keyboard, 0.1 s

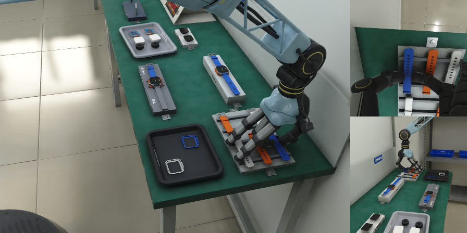R 290 692 714, 0 100 -1, -97 0 -25, 12, tips 0 -20 157, 30 121 160, 0 15 159, -30 121 159. Camera 712, 2 64 76, 100 -2 0

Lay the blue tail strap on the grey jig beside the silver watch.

> x12 index 0 -3 2 ring 0 -2 1
